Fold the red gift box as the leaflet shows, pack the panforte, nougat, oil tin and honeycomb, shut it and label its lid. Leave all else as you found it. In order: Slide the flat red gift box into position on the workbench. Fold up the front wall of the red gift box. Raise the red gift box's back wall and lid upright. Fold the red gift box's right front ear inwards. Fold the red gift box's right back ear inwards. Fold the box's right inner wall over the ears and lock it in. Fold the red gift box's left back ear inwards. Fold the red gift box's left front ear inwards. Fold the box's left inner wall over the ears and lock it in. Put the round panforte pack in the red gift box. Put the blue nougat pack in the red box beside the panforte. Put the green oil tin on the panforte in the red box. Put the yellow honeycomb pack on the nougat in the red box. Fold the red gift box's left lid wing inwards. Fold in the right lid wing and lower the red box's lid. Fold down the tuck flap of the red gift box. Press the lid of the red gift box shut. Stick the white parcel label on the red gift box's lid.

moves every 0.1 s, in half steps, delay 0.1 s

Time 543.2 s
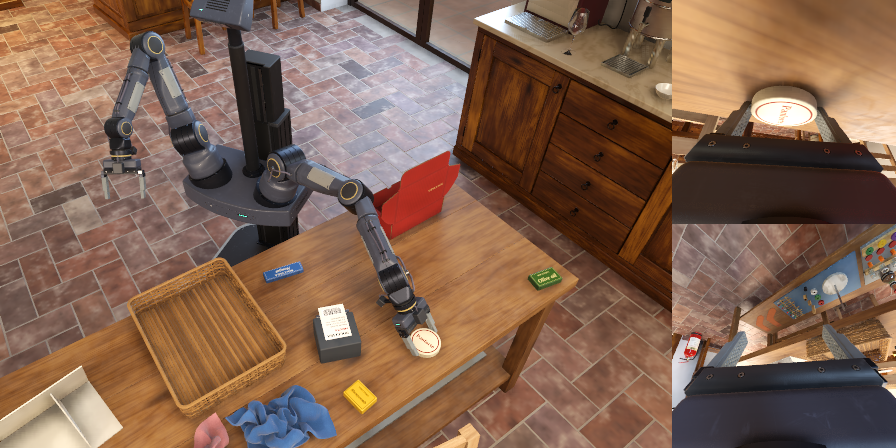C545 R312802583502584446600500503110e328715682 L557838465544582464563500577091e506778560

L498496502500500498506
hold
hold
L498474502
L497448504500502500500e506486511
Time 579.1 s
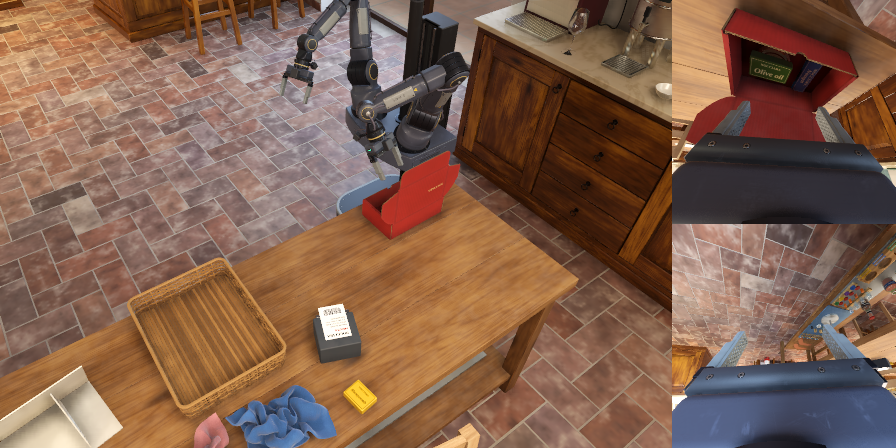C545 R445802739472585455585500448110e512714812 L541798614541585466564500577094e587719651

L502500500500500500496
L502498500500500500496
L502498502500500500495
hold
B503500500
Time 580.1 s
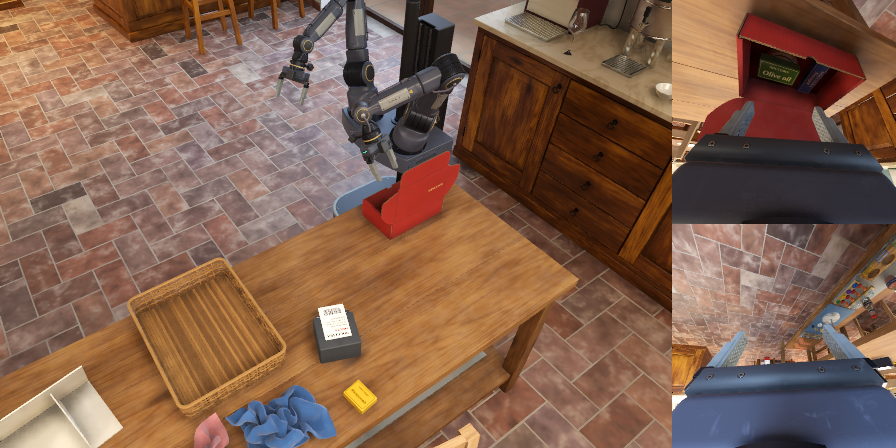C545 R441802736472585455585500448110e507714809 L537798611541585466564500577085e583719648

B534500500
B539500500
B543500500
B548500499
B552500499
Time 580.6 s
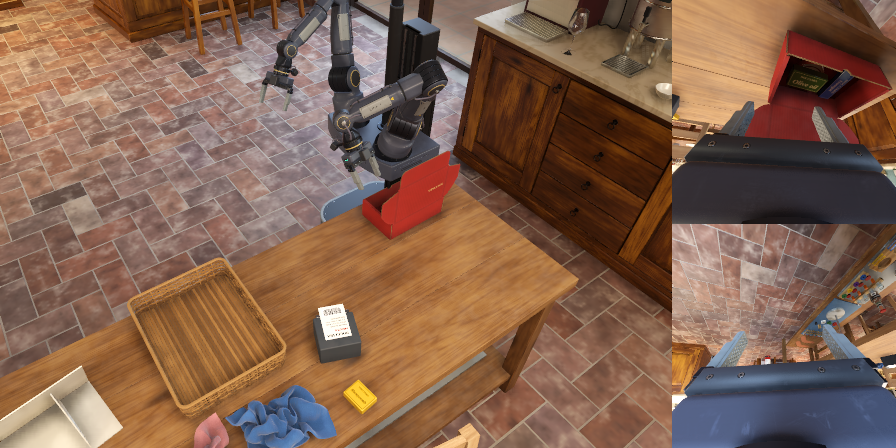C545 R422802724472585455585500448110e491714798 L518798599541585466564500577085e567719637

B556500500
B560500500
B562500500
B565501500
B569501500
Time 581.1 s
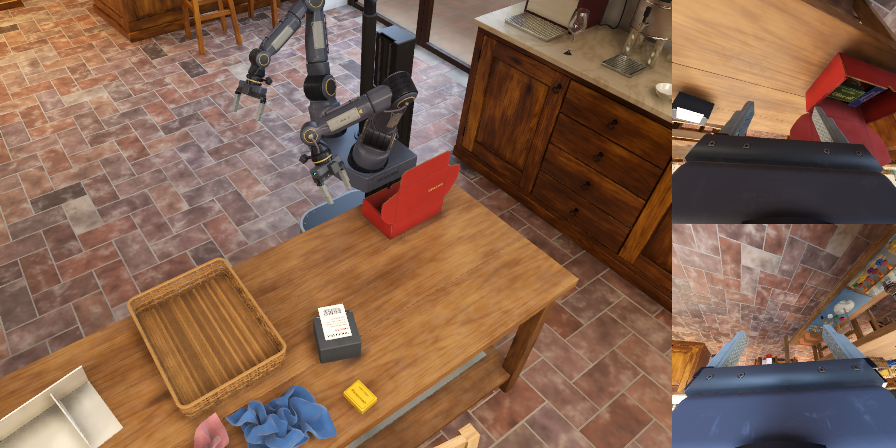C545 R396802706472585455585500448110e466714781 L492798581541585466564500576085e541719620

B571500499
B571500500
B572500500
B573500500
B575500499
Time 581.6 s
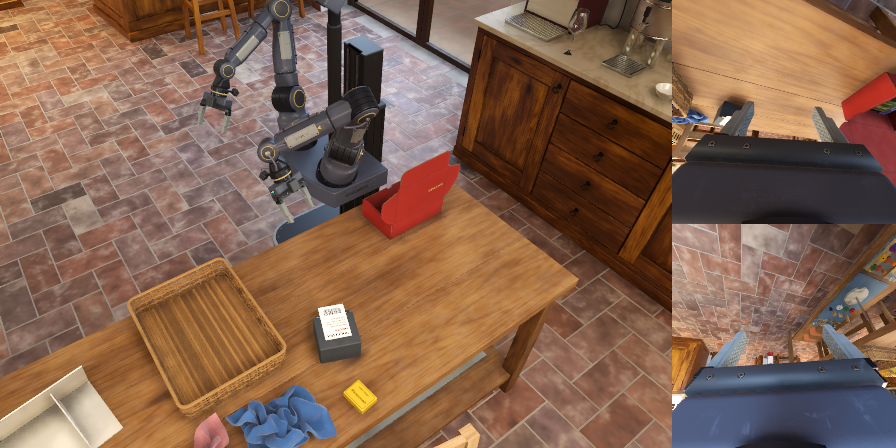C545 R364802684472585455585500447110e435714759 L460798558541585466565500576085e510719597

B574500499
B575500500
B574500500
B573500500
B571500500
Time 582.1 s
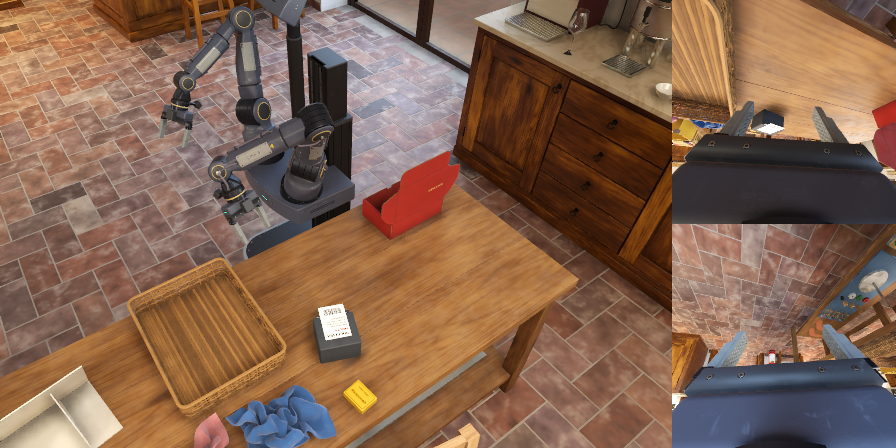C545 R331802661472585455585500447110e401714736 L426798535541585466565500576085e476719574

B569500500
B566500499
B564501499
B560501500
B557500500
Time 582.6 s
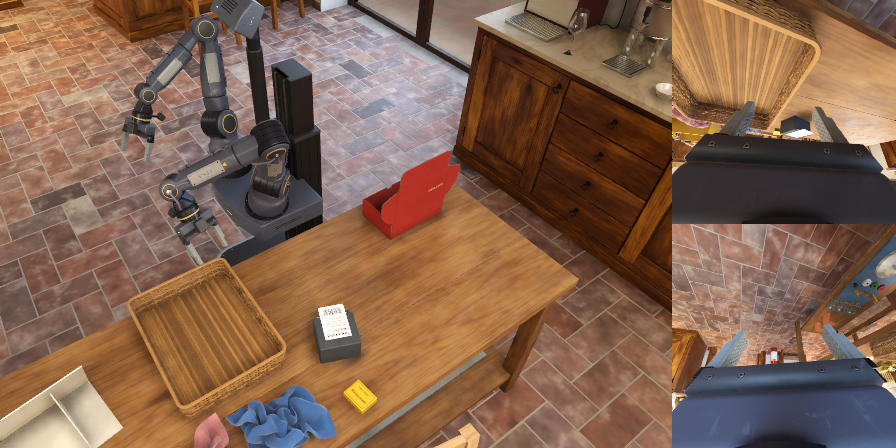C545 R301802640472585455585500447110e371714715 L396798515541585466565500576085e446719553

B555500500
B549500500
B544500500
B540500500
B536500500
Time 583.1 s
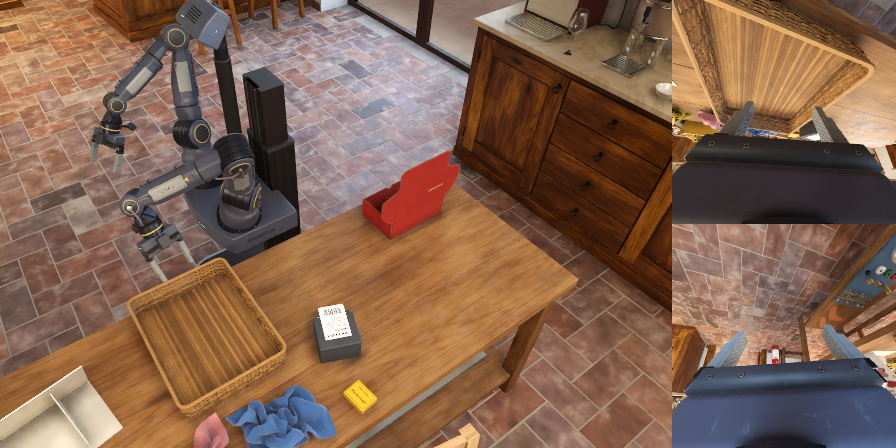C545 R279802625472585455585500447110e348714699 L374798499541585466565500576085e423719538

B531500500
B526500499
B520500499
B515500500
B509500501
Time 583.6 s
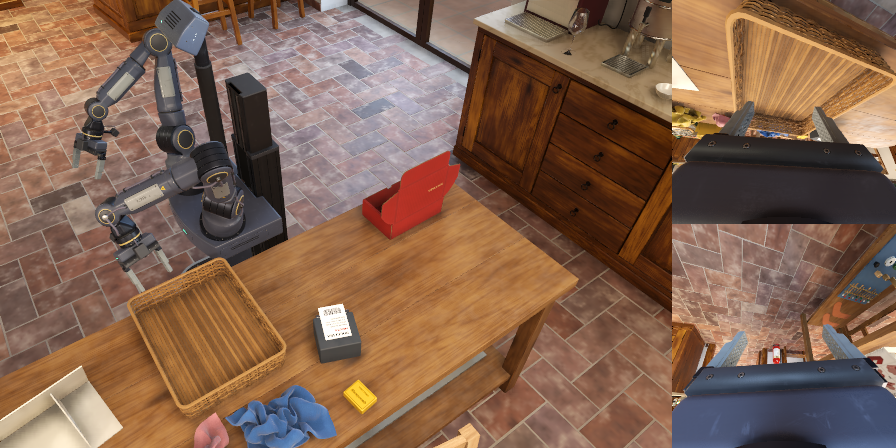C545 R267802617472585455585500447110e335714690 L362798491541585466565500576085e409719528

hold
hold
hold
hold
hold
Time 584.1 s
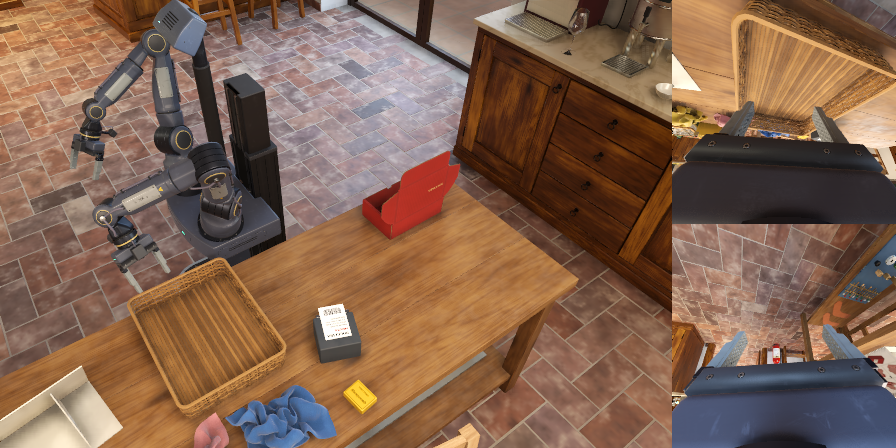C545 R266802616472585455585500447110e333714689 L361798490541585466565500576085e408719527

hold
hold
L546498480
L593498460
L615498452
L610498454
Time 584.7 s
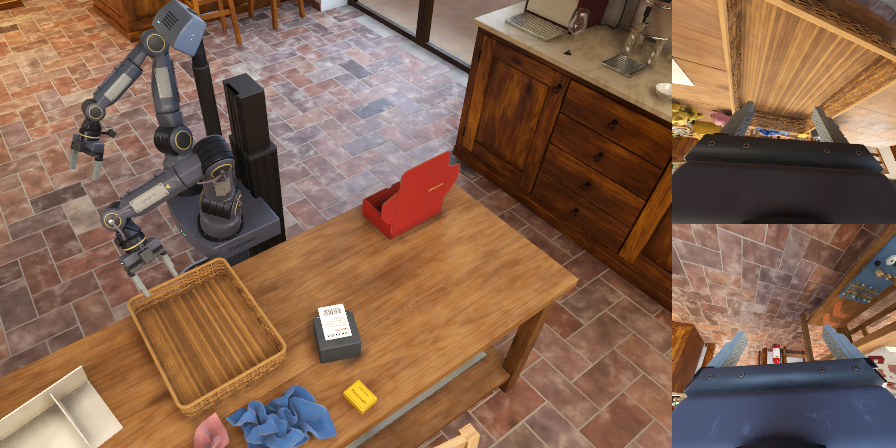C545 R266802616472585455585500447110e333714689 L370798486541585466565500576085e412715534

L607498453
L606498455
L609498453498500500500
L609498453
L609498453
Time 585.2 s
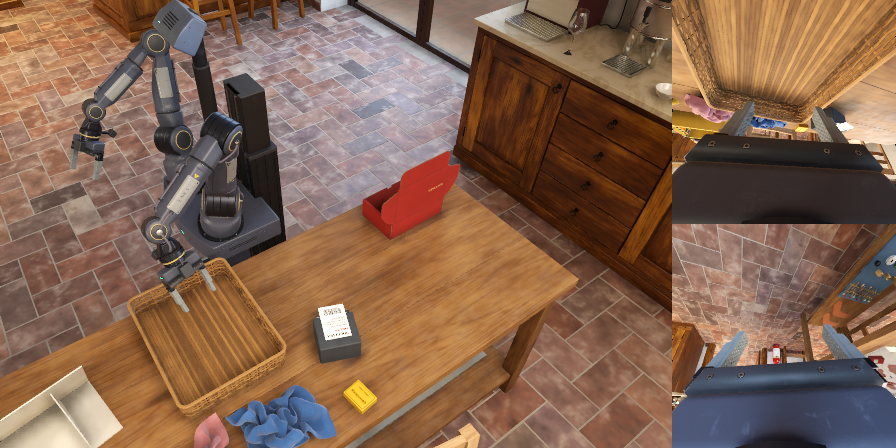C545 R266802616472585455585500447110e333714689 L400798473541585466565500576085e413710550

L607498453
L609500453
L609502453
L604506454
L607510453
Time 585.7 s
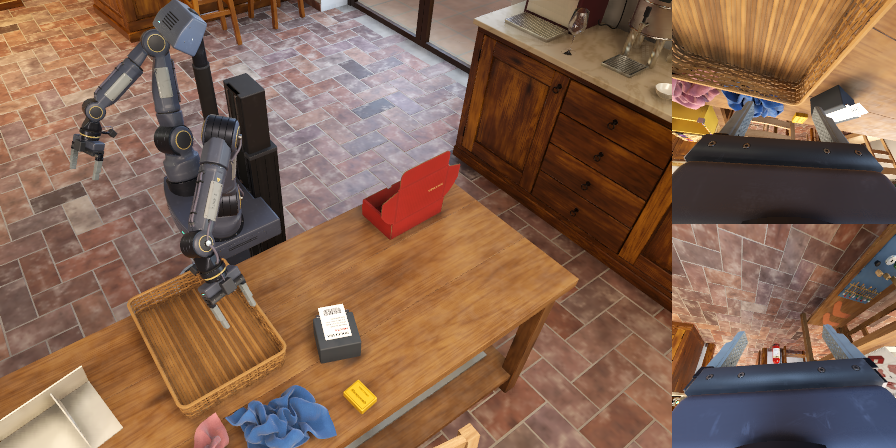C545 R266802616472585455585500447110e333714689 L430798460540585466565500576085e413711548

L607518453498502498500
L604526454
L602532456e537534446
L602536456e545540445
L602538456e549548446
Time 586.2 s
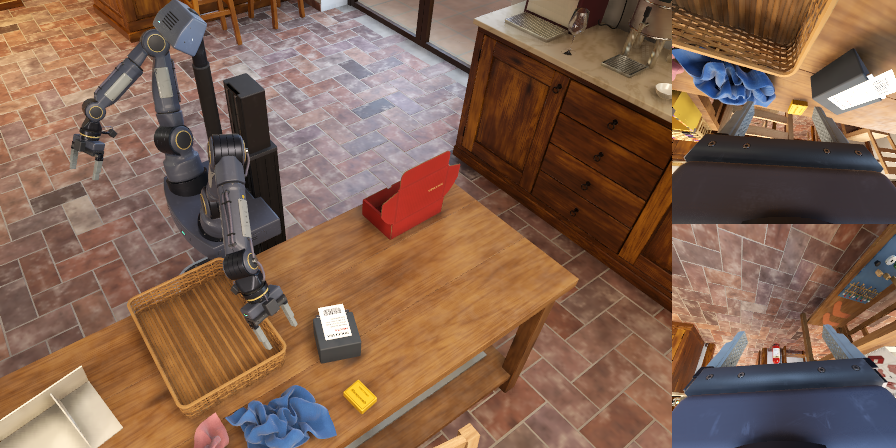C545 R266802616472585455585500447110e333714689 L458804447541584465565500576085e419717535

L598540457e550554448
L598540457e554560451
L598540455e558568452
L598540453498500500500e561578455
L593538459
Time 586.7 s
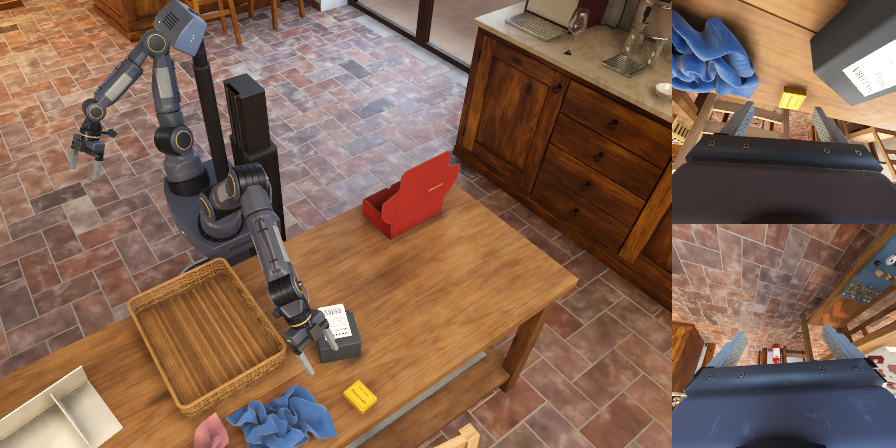C545 R266802616472585455585500447110e333715689 L486815435541584465565500576085e434733521

L558524474
hold
L496496499
L496498501
hold
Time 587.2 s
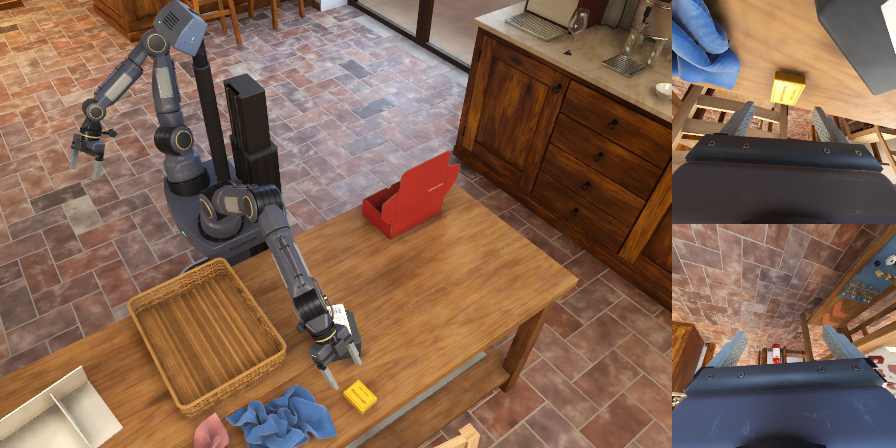C545 R266802616472585455585500447110e333715689 L499820429541584464565500576085e442744515

hold
hold
hold
L498496502
L496496501
hold
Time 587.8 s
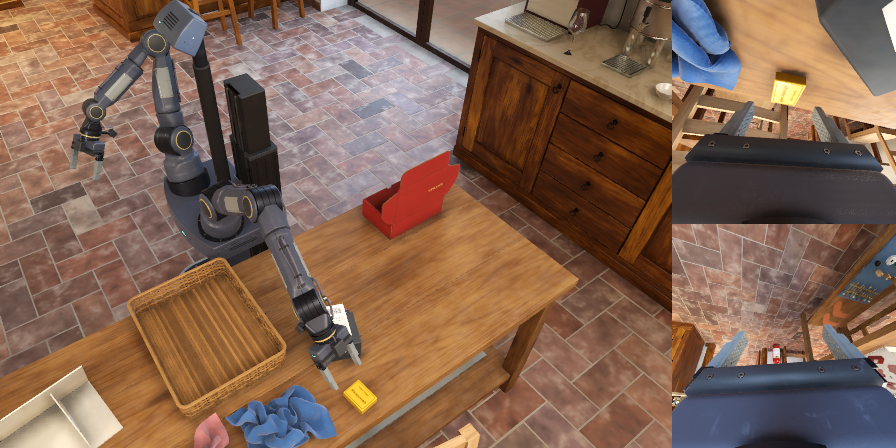C545 R266802616472585455585500447110e333715689 L499820429541584464565500576085e442744515

hold
hold
L516520493507500507495
L530542483512498514500
L532554482510498512500
L525548484505500505500
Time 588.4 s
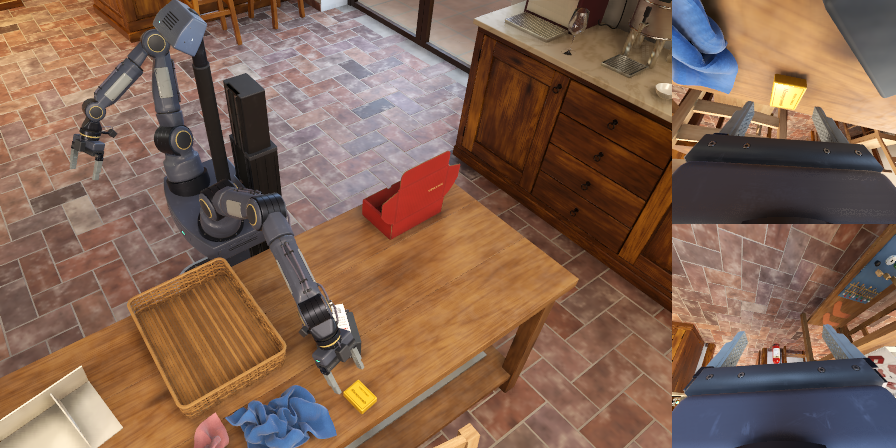C545 R266802616472585455585500447110e333715689 L502825427537588469565500576085e445752512

L519542487
L514534488500500500496
L512528490
L509526494498500500496
L505514497
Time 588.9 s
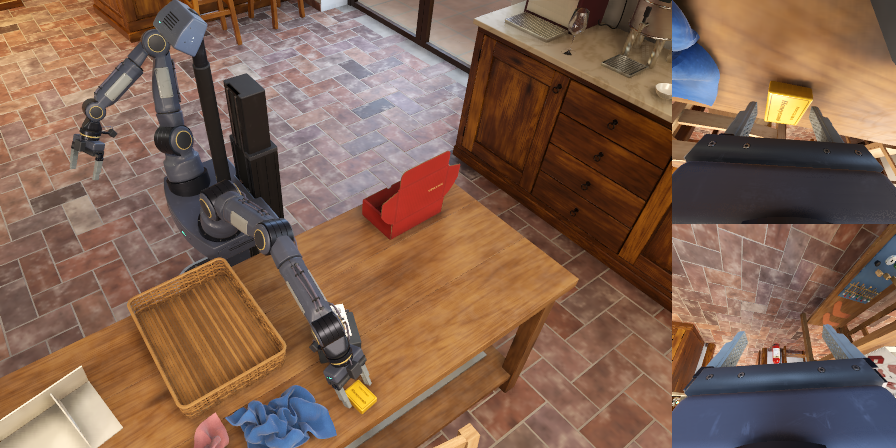C545 R266802616472585455585500447110e333715689 L507836423534589471565500576076e448768506

L502502500500500500496
hold
L500498502500500500496
hold
L500498502500500500496
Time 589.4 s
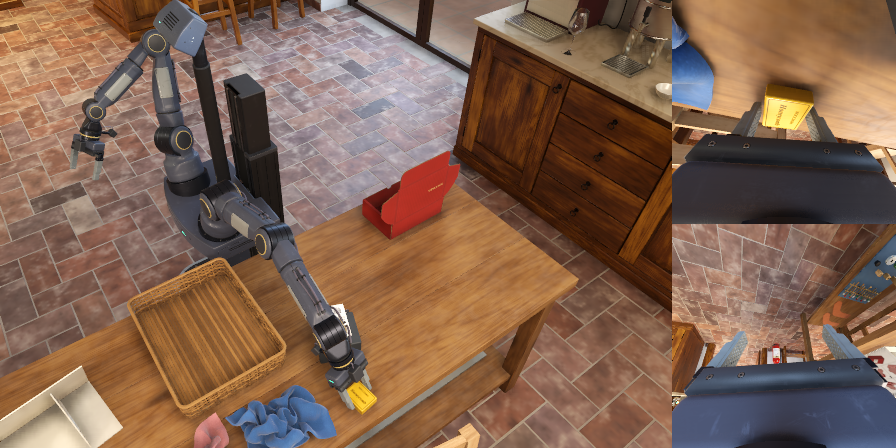C545 R266802616472585455585500447110e333715689 L508838422534589471565500576064e448771506

hold
L500498502500500500496
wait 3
L500498502500500500506
hold
hold
L499476504
L494450509
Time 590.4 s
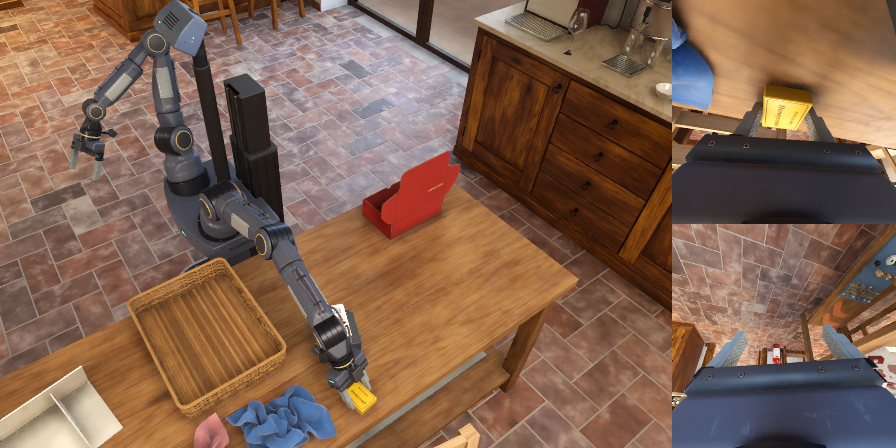C545 R266802616472585455585500447110e333715689 L508838423534589471565500576060e448771506

L488416518498500500506
L481396525498500500506
L464394530500500500500
L443408532502502500500
L427440529500518500500e477414549
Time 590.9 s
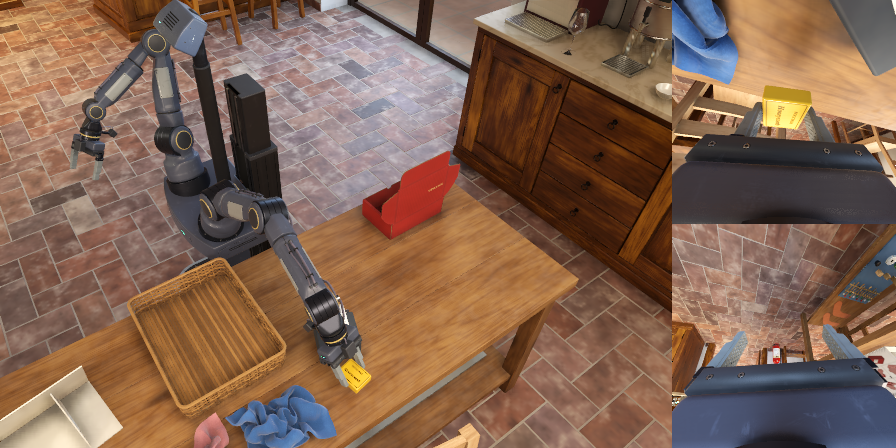C545 R266802616472585455585500447110e333714689 L502815428534589470565500576059e445752512

L414468525500538500500
L395486527500546500500
L374490529500546500500
L363492533500546500500
L363494533502548502500
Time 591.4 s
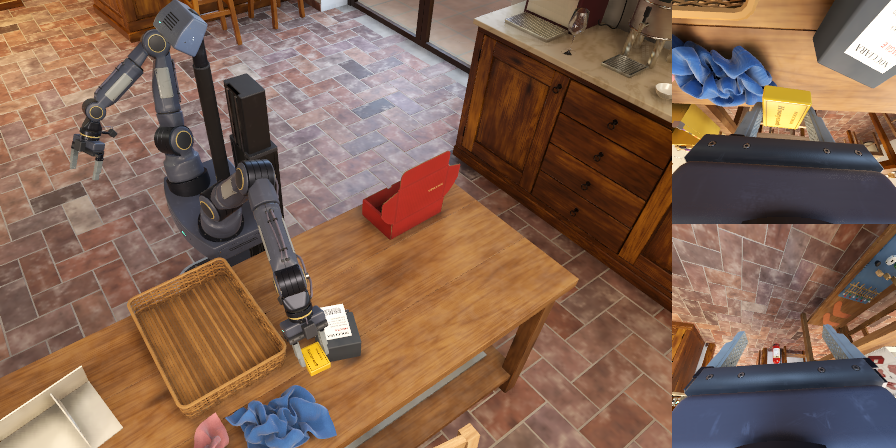C545 R266802616472585455585500447110e333715689 L474808435523589460587500549059e437730526

L365494534502548502500
L365494534502546500500
L365494534500546500500
L365494534500548502500
L365494536502548502500
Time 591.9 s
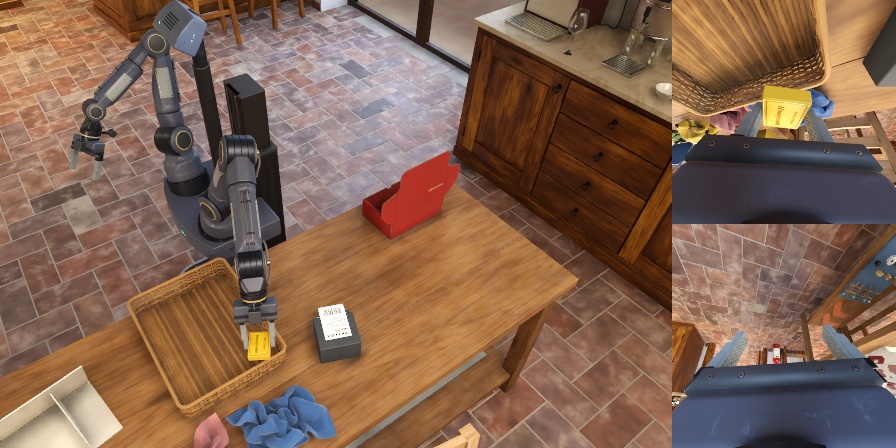C545 R266802616472585455585500447110e333715689 L437807444503589454600500507059e425718538

L363492535502548500500
L365492538500554500500
L368492542500560502500
L368492551500562502500
L375492558500560500500
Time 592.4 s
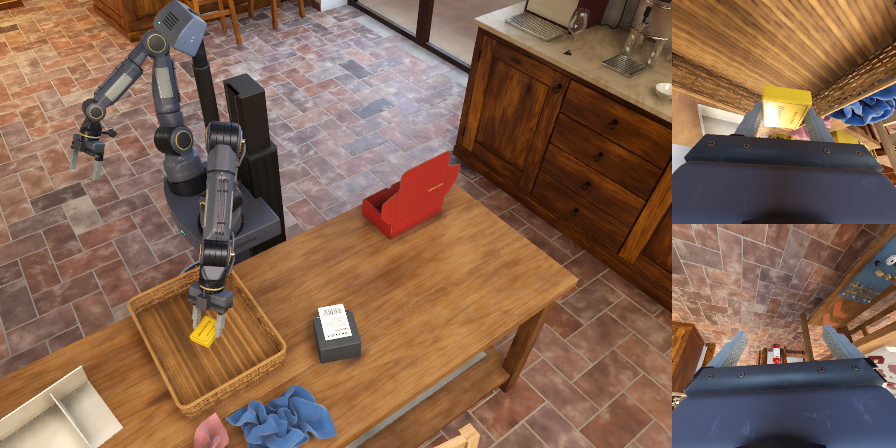C545 R266802616472585455585500447110e333715689 L401806455481589459590500457059e416712545

L379492569500552500500
L386492576502544502500
L390490585502540502500e462484540
L399490591500538500500
L407492596500538500500
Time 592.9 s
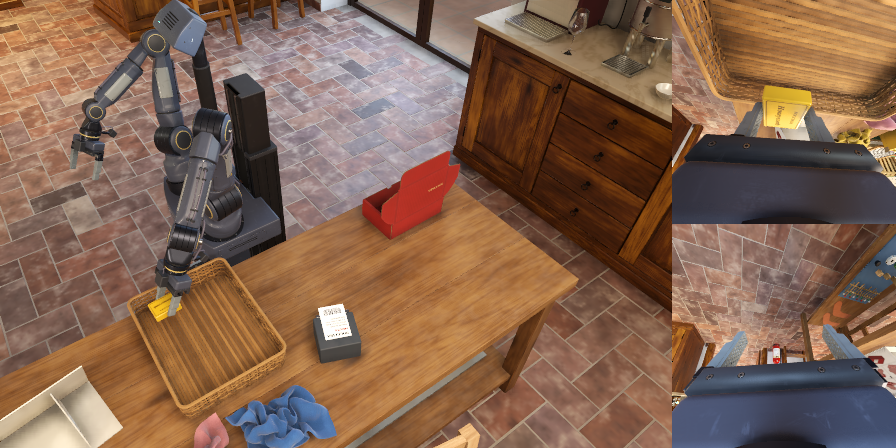C545 R266802616472585455585500447110e333715689 L371804473466589471565500424059e407708554

L409492605500540502500
L415490608502542502500e486494550
L416490610502546500500e494498544
L416490610500546500500e504500531
L424492604500544500500e511500518
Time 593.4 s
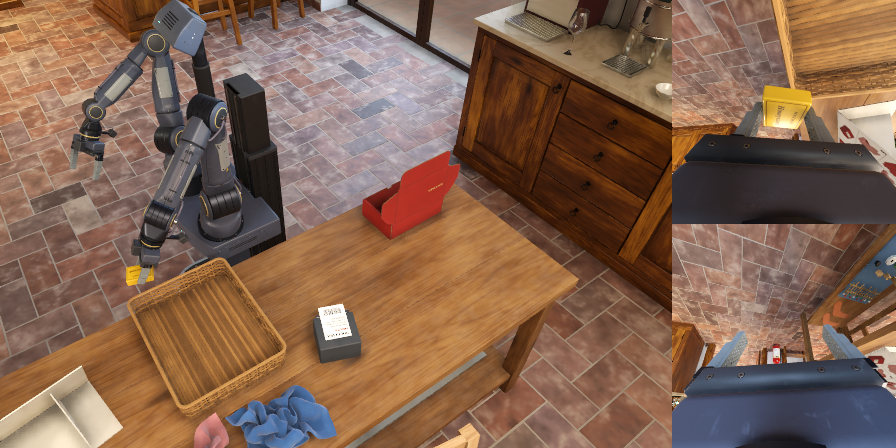C545 R266802616472585455585500447110e333714689 L347802501457589486532500405059e402706567

L453494564502528500500e507500505
L486496520
hold
L500498498500500502500
hold
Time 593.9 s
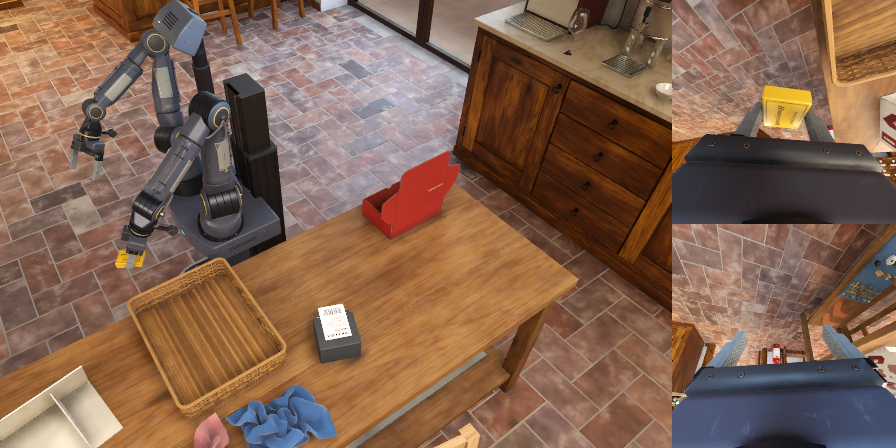C545 R266802616472585455585500447110e333714689 L336801515455589495511500401059e403706570

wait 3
L502500498
L504500499
hold
L502498500
hold
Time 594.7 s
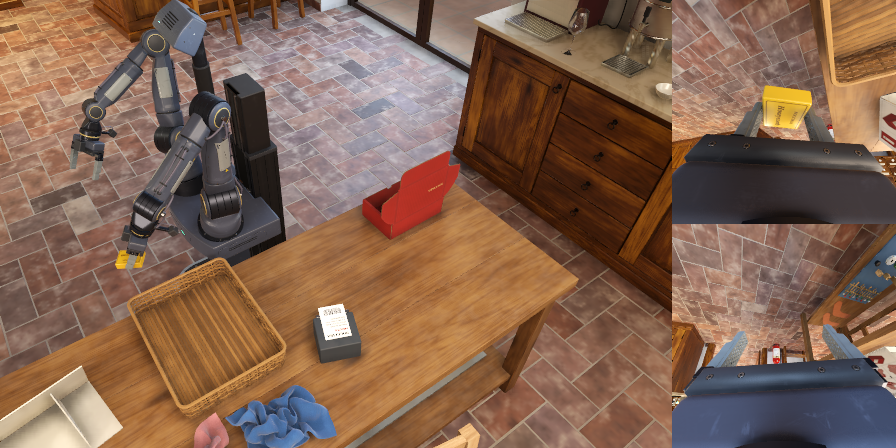C545 R266802616472585455585500447110e333714689 L336801515455589495511500401059e403706569

hold
B498499503
B492498512
B484495525
B475492538
B467489548
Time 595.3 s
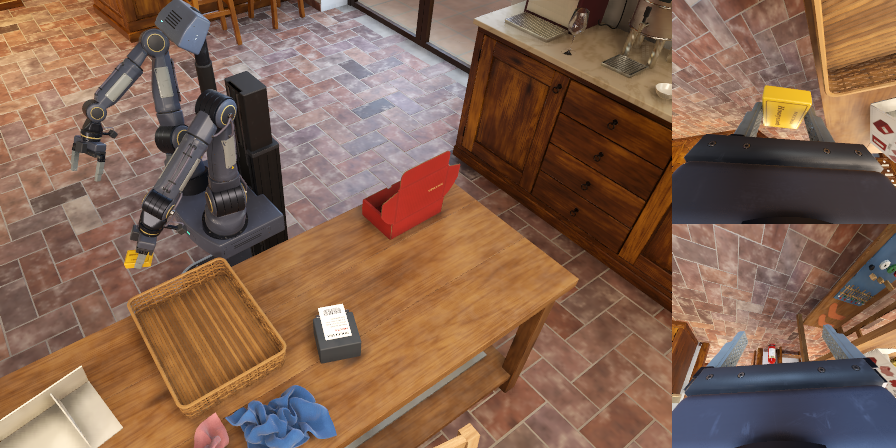C545 R269802614474585454588500452110e333714690 L345801516455589493516500401059e407706573

B461486557
B457484566
B454483571
B452482574
B451481575
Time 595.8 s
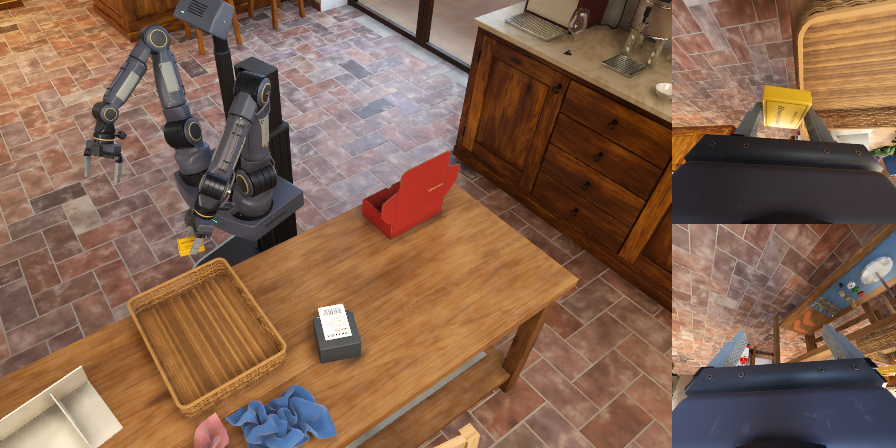C545 R287802608486585449597500474110e330714696 L384801531458589482539500408059e429706599

B452482573
B455483569
B458485564
B464487554
B471490544
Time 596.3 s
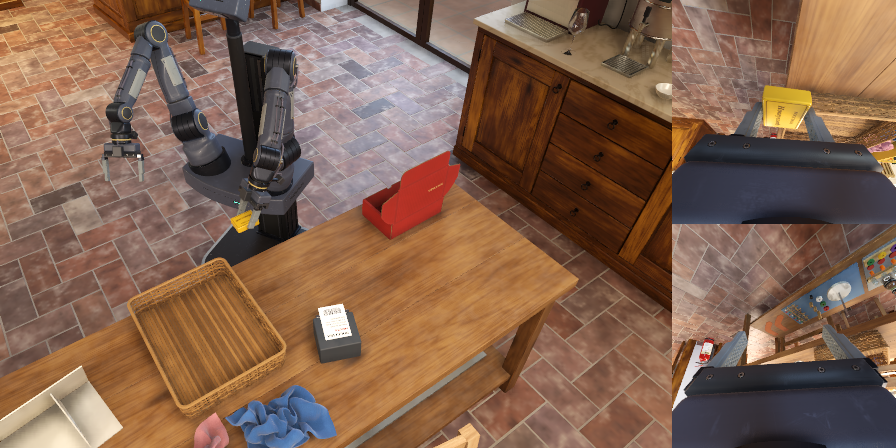C545 R307802606500585447600500500110e326714703 L420801557464589472562500421059e447706636

B478493534
B486496521
B495499508
B499503506
B500509514
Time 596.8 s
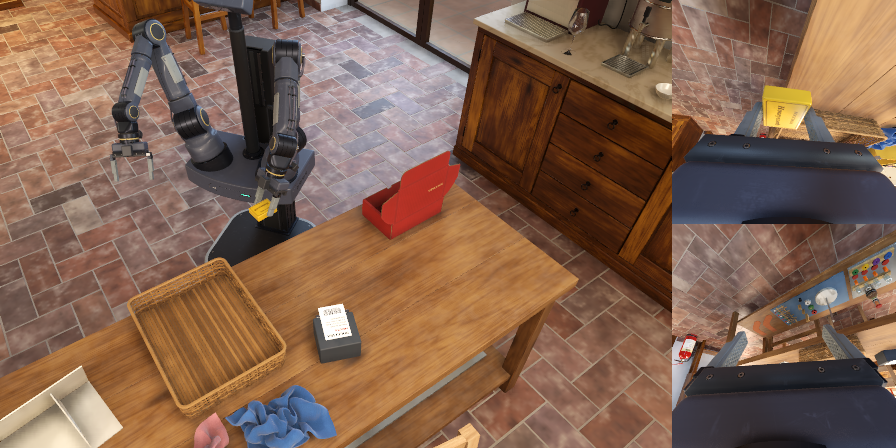C545 R313802607505585447600500509110e324714705 L431801568467589469569500427059e451706652

B498516525
B497522535
B495528544
B494533553
B494538560
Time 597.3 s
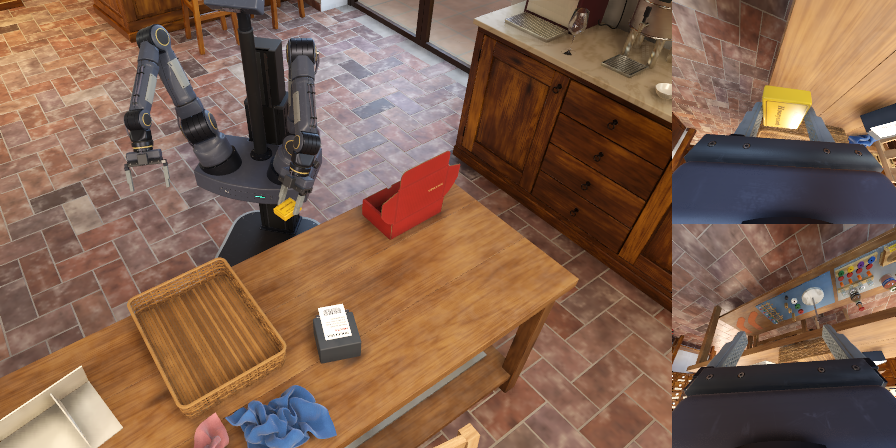C545 R334802594511585448598500521110e331714695 L455801570471589465577500436059e463706655

B493541565
B492544571
B491546575
B491549579
B490550581
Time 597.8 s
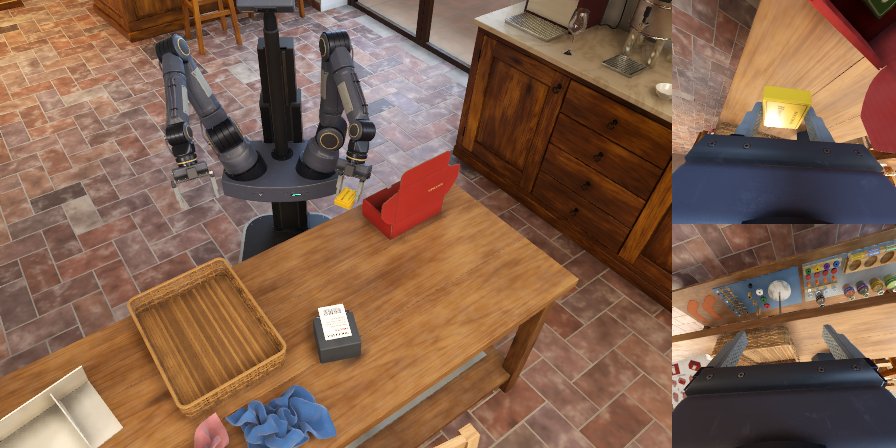C545 R377802578523585452590500543110e352714674 L500801583480589459590500456059e490706669

B491550580
B491548578
B491547576
B491545573
B492542568
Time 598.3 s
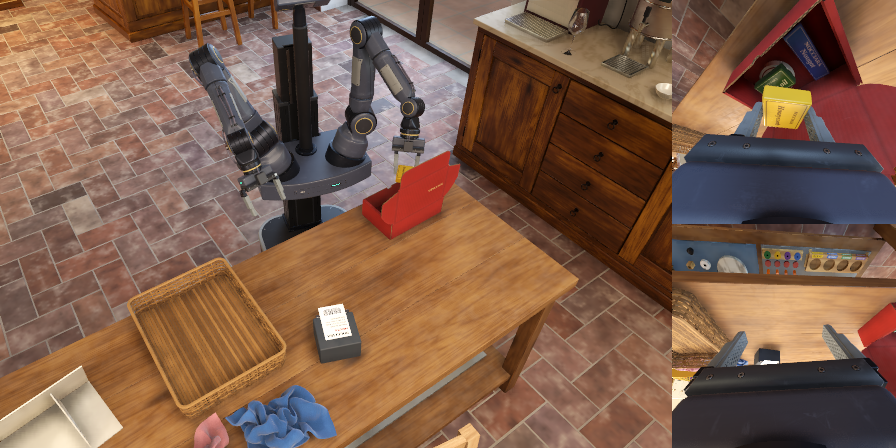C545 R441802574537585462571500570110e383714657 L556801618494589455599500487059e517706694

B493539562
B495534555
B496530548
B496524539
B497519529
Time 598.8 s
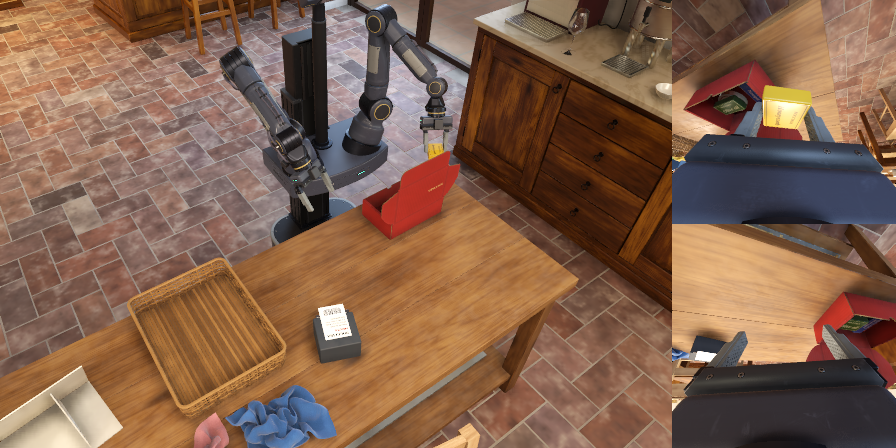C545 R482802582544585471555500584110e409714651 L585801650504589455600500509059e531706717

B498512519
B499506510
hold
L498498500
hold
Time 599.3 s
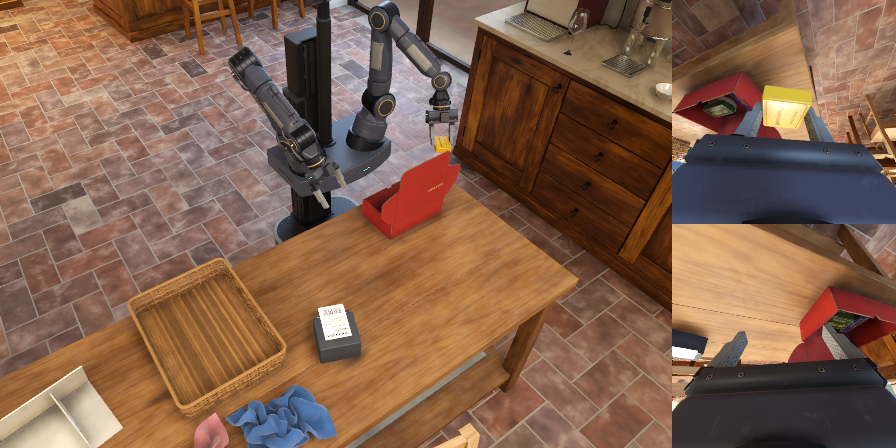C545 R491802585546585473551500586110e417714651 L591801659506589455599500514059e534706724

hold
L477506461500488500500
L452510420500474500500e471498450
L441512401500470500500e444502418
L441514401498470500500
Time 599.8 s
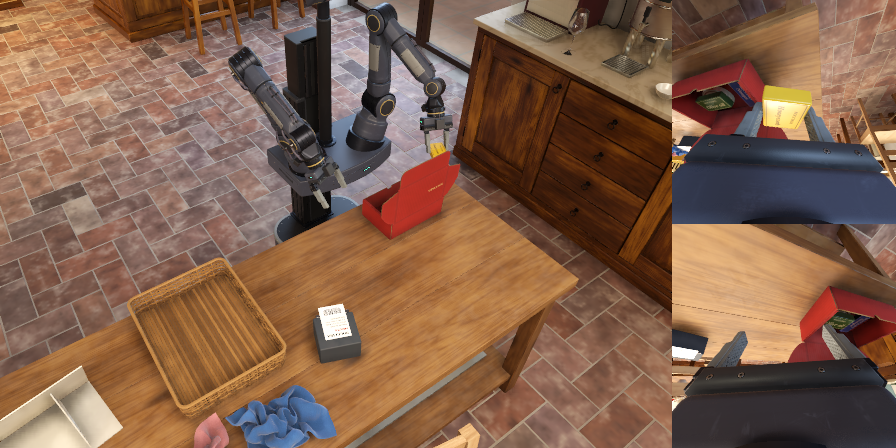C545 R491802585546585473551500586110e417714651 L584803647512589457597500526059e531706719

L443516404498470500500
L441516403498468500500
L442516406498466500500
L445522412498466500500
L456540433500478502500
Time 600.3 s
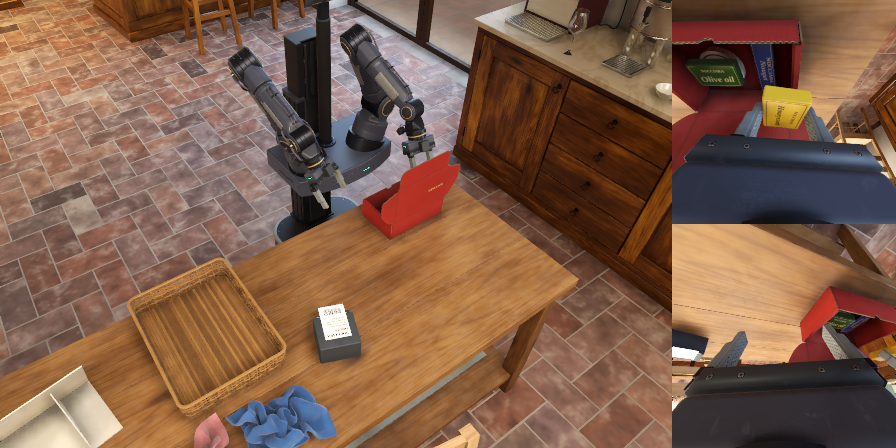C545 R491802585546585473551500586110e417714651 L569808621525589462585499553059e508714693

L473560458
L491570482
L497576495
L499562504
L499544504
